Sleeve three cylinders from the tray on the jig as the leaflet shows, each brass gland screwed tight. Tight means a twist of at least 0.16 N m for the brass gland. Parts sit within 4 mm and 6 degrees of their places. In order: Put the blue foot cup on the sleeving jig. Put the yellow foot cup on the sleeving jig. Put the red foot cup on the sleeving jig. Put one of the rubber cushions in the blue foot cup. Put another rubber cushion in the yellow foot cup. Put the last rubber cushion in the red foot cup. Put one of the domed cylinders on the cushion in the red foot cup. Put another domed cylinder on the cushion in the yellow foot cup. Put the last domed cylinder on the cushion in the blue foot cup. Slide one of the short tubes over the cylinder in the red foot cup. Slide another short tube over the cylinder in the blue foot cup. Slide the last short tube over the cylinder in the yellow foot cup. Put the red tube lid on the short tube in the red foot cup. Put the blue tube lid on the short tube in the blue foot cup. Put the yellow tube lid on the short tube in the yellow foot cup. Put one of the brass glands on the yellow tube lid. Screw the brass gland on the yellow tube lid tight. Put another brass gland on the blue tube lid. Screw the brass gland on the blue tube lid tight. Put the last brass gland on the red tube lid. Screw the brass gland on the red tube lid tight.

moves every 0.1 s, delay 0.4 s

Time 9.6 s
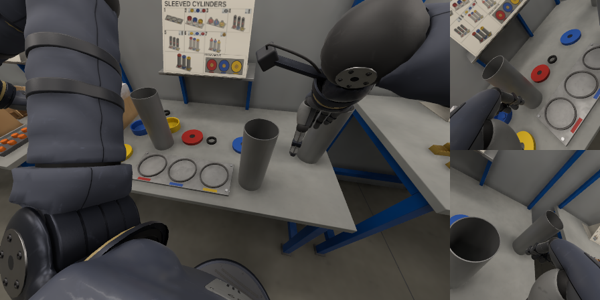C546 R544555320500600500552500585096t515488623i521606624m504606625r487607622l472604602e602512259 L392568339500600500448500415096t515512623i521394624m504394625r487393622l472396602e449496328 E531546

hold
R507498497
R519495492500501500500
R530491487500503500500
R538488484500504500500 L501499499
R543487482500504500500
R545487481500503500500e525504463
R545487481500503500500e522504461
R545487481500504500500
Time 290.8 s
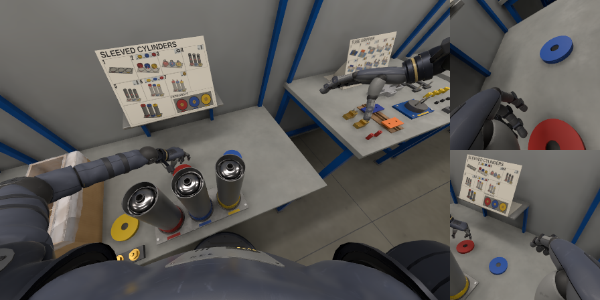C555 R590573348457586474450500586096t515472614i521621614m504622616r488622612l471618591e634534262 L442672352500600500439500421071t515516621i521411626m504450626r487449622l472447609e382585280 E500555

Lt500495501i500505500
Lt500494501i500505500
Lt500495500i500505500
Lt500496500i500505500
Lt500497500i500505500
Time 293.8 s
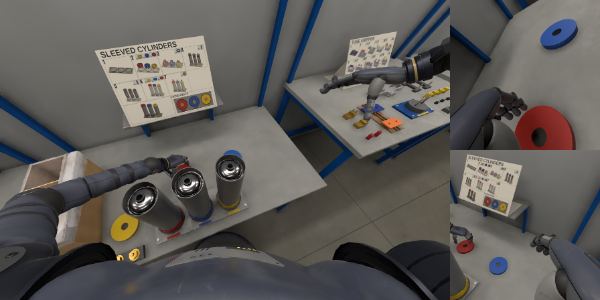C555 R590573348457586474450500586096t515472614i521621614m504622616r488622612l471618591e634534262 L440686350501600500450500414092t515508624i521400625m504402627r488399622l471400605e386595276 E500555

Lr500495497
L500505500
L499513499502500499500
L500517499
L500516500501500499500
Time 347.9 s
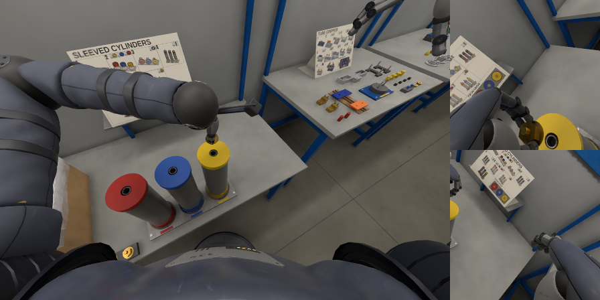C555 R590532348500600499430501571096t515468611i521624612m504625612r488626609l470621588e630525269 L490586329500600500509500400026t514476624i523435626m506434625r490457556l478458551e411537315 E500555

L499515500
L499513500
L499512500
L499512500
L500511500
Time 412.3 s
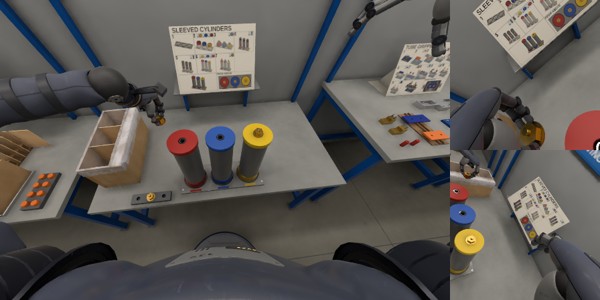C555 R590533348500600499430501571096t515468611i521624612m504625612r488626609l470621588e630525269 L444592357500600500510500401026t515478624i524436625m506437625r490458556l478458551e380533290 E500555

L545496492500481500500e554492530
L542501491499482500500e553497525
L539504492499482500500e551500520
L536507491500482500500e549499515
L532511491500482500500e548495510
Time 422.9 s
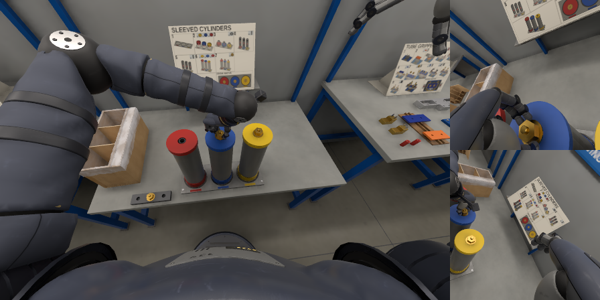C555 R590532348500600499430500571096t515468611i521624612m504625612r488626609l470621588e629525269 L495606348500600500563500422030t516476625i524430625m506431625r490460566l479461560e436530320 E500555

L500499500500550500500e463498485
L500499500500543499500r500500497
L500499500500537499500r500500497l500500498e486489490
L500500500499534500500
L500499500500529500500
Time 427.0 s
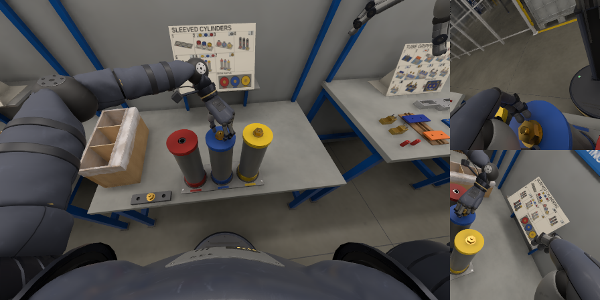C555 R590532348500600499430500571096t515468611i521624612m504625612r488626609l470621588e630525269 L495606348499600501417499556042t515482625i524425625m507425625r490459563l478460557e416547318 E500555

L501500499501471499500r500501501e508457493
L500500499500476500500l501501501
L499499500499478500500
L499499499499479500500e513479497
L500500499500477500500e500502501
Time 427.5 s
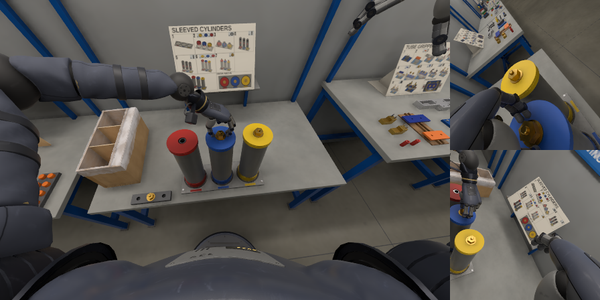C555 R590532348500600499430501571096t515468611i521624612m504625612r488626609l470621588e630525269 L495606348499600501403500476042t515482625i524425625m507425625r490459566l478460559e405531311 E500555

L500501500500471500500e491523506
L499500501500465500500e492529508
L499499502501461499500
L501499501501455500500
L502499500500449500500e538502515
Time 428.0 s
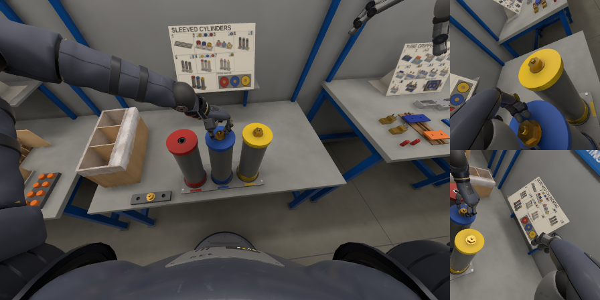C555 R590532348500600499430500571096t515468611i521624612m504625612r488626609l470621588e629525269 L495606348499600500426499433042t515482625i524425625m507425625r490460566l479461560e410521310 E500555

L502500500500447500500
L501500500500449501500e546503513
L499501499500452501500
L499501499500457501500
L500500499499467501500e527506504
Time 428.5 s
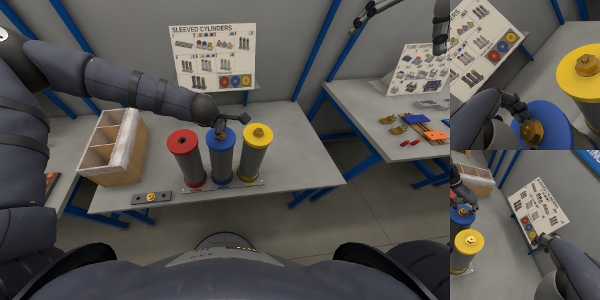C555 R590532348500600499430501571096t515468611i521624612m504625612r488626609l470621588e630525269 L495606348501600500491500400042t515482625i524425625m507425625r490460566l479461560e418526315 E500555

L500500499499479501500
L500500500500490500500
L500500499500497500500
L499500499
hold
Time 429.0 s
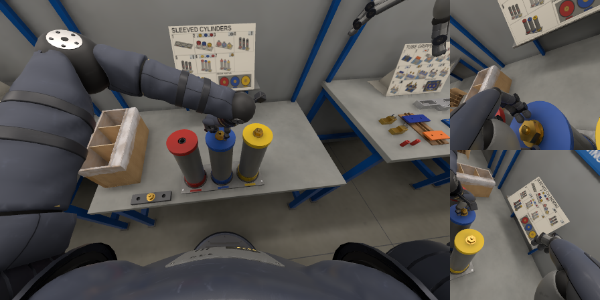C555 R590532348500600499430501571096t515468611i521624612m504625612r488626609l470621588e630525269 L495606348500600500568500427042t515482625i524425625m507425625r490460566l479461560e438530320 E500555

hold
L500500501500492500500t500497500i500502500m500503500
L500500502500484500500t500494500i500504500m500505500
L501501501500482500500i500504500m500505500
L500501500500484500500t500495500i500504500m500505500
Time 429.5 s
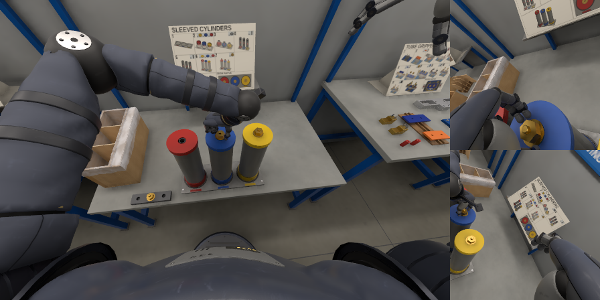C555 R590532348500600499430500571096t515468611i521624612m504625612r488626609l470621588e630525269 L495606348500600500575500433042t515482625i524425625m507425625r490460566l479461560e440530320 E500555

L500500500500500500500t500499500i500502500m500501500
L500500500500518500500t500494499i500502500m500503499l500500499e491491498
L499500500500533500500t501486497i499505499m499506498r500500497l500500498
L499500500500544500500t501485496i499505499m500507498l501500497
L499500500500549500500t500486496i499505498m500508497r500500497e463487493
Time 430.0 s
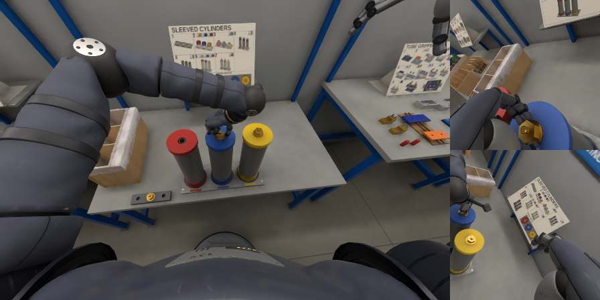C555 R590532348500600499430500571096t515468611i521624612m504625612r488626609l470621588e629525269 L495606348500600500589500454031t515476625i524430625m507431626r490460566l479461560e443533321 E500555

L500500500500550500500t499484495i500506498m500509497r500500497l501499497
L500499500500550500500t499482495i500507499r500500497
L500499500500549500500i499507499m500510497r500500497l500500498e456496487
L500499500500549500500r500500497l500500498
L500499500500548500500t499480494i499508498m500511496l500500498e466497486
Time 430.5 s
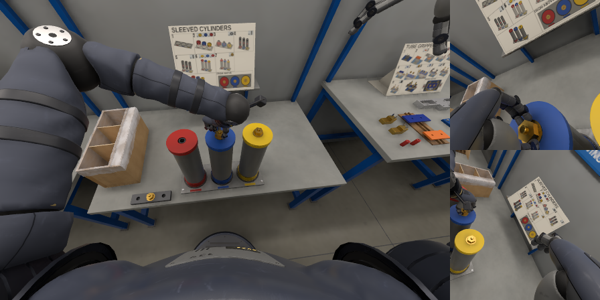C555 R590532348500600499430500571096t515468611i521624612m504625612r488626609l470621588e630525269 L495606349500600500534500406027t517474624i523432625m506431625r490460563l479461557e427527318 E500555

L500500500499541499500t499481494r500499498l500499498
L500500500499533499500t498482495i500507498m500510497e491488492
L500500500500530500500t498483495m500509497r499499499l500499499
L500500501500528500500r499499499l500499499
L500499501500526499500t499486497i499504499m500508498e491514500
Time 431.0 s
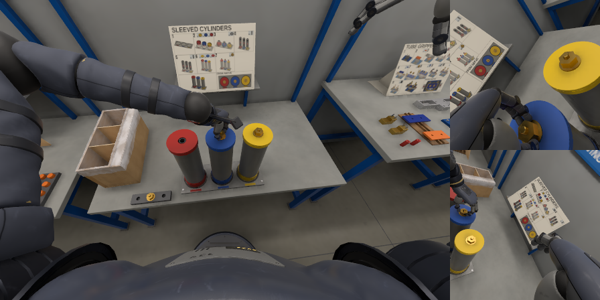C555 R590532348500600499430500571096t515468611i521624612m504625612r488626609l470621588e630525269 L496607348499600500445500416027t516474624i523433625m506432625r491460559l479460553e409526312 E500555

L500499501500525500500t499485496r500499499l500499499
L499500500500525500500t499487497m500507498r500499499
L499500500500528500500t499489497i499502499m499506498
L500500500500532500500t499490498i500502500r500498499
L501500500500535500500t499491498m500505498
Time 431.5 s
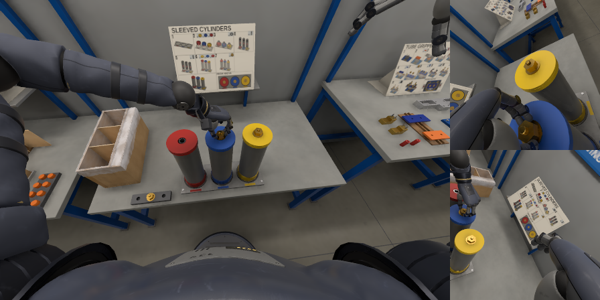C555 R590533348500600499430500571096t515468611i521624612m504625612r488626609l470621588e629525269 L495607348500600500412500453027t515474624i524433625m507432625r490459557l478459552e407525310 E500555

L500500500500541500500t499488497i500504499m500507498
L500500499500547501500t499486497i499505499e531518515
L500500499500549501500t499485496i499505499m500509497
L501500500500550501500
L501500500500550501500t499487497m500508498e550503514
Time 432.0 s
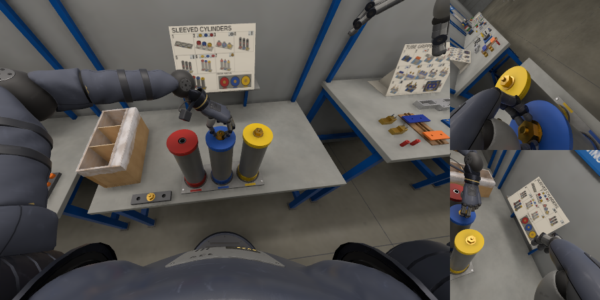C555 R590532348500600499430500571096t515468611i521624612m504625612r488626609l470621588e630525269 L495607348500600500401500515028t515475624i524432625m506431625r490457556l478458551e408546314 E500555

L500500499500550501500t499488497i499504499
L500500500501550501500t499489497m500507498
L500500500501549501500t498490497i500503499m500506498e546495505
L500500500501542502500t498490498
L500499500501532502500t498489498
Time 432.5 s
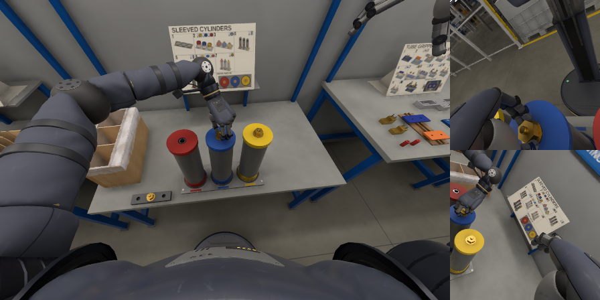C555 R590532348500600499430501571096t515468611i521624612m504625612r488626609l470621588e630525269 L495607348501600500454500589027t515474624i524433625m506432625r490457556l478458551e431550321 E500555

L499499500501518502500t499485496i499504499m500508497
hold
L499500500501502501500t499488497i499503499m500507498
Lt498492498i500502500m500506498
hold
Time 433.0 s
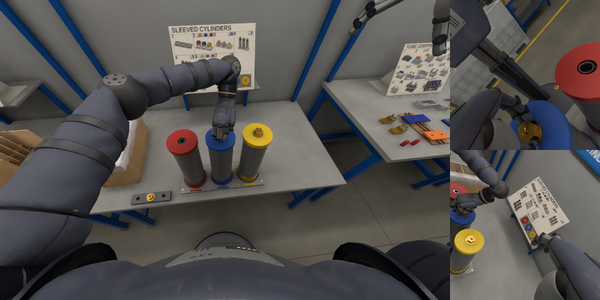C555 R590532348500600499430500571096t515468611i521624612m504625612r488626609l470621588e629525269 L495607348501600499524500597028t515475624i524433625m506432625r490457556l478458551e446549322 E500555

Lm500505499
L500499500500499500500t500496500i500501500m500502500
L501499500500498500500t501500500i500499500m500499500
L500499499500492500500t500501500i500498500m500498500
L500499499500484500500t500503500i500497500m500497500
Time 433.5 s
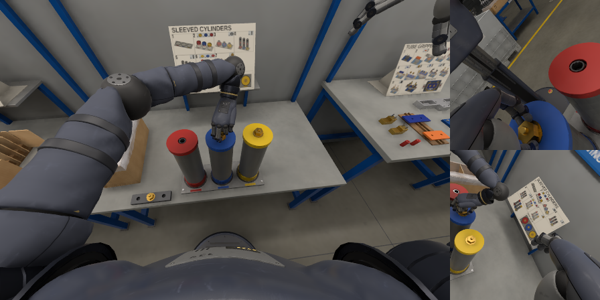C555 R590532348500600499430500571096t515468611i521624612m504625612r488626609l470621588e630525269 L495607348500600500529500596028t515475624i524433625m506432625r490457556l478458551e447548322 E500555

L500500500501472500500t500504500i500496500m500496500e481500501
L500500500501461500500t500505500i500495500m500495500r500502504l500501503
L499499500500454500500e460501497
L499500500500449499500i500497500r500502507l501502506
L499500500500447499500r500500504l500501503e447498490
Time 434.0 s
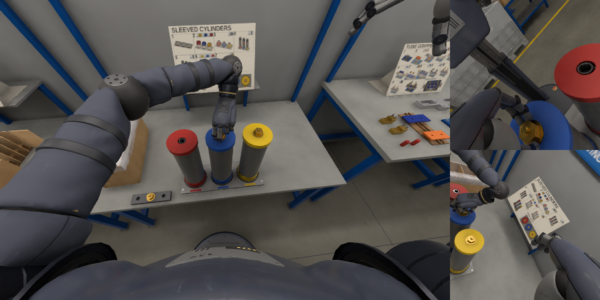C555 R590532348500600499430500571096t515468611i521624612m504625612r488626609l470621588e629525269 L495607348500600500511500599033t515478625i524430625m506429626r490457556l478458551e442549322 E500555

L499499499500447499500r500500504l500500503
L500499500501448499500l500500502e453489484
L500500500501448499500r500500502
L500499499501453499500t500499500r500500502e470478485
L500499499500460498500l500500501e483467488
